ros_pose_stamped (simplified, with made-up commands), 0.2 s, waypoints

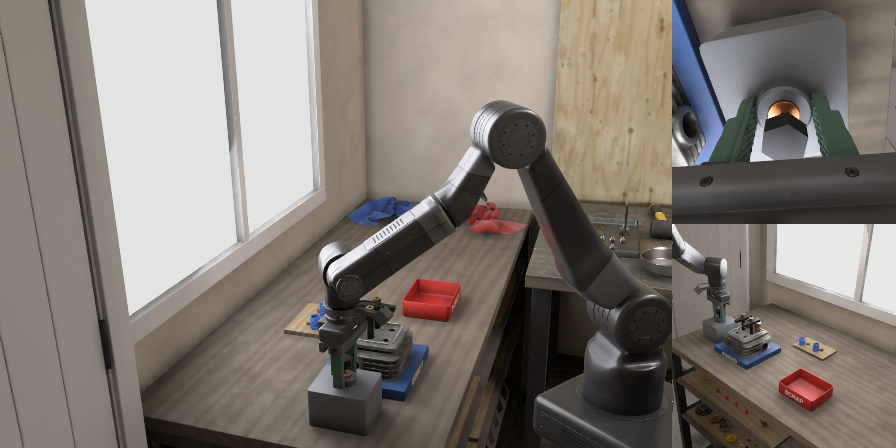R 349 450 91, 0 0 -100, -50 87 -1, 43. Base. Camera -633 1105 785, 79 -52 -31, -56 -83 -4
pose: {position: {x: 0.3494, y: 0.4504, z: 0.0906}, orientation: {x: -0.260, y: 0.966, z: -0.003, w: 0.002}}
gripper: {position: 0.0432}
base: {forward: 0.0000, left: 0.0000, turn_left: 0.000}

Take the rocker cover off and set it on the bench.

pose: {position: {x: 0.3491, y: 0.4502, z: 0.0900}, orientation: {x: -0.260, y: 0.966, z: -0.002, w: 0.001}}
gripper: {position: 0.0602}
base: {forward: 0.0001, left: 0.0000, turn_left: 0.000}
